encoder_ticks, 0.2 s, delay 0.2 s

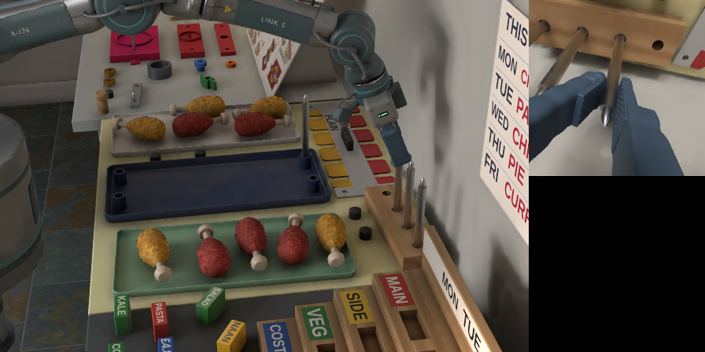R joints 28 66 40 4 52 -10, 789 -395 150, 35 -12 -93, 34 94 0, 13. Torso joints 266. Camera 77 -1534 912, 31 80 -52, 93 -38 -2
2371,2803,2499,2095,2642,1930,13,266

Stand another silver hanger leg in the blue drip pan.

2358,2718,2608,2090,2618,1944,0,266
